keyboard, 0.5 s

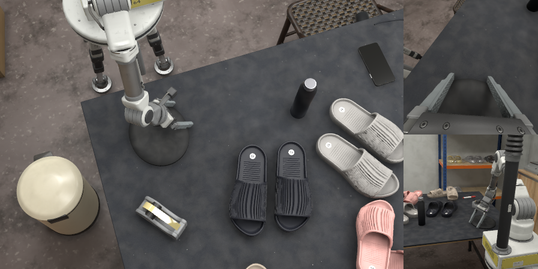R -68 1508 629, 43 84 34, 62 0 -78, 80. Camera 1529, 0 94 35, 100 0 0

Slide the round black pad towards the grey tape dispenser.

> a8 r3 s6
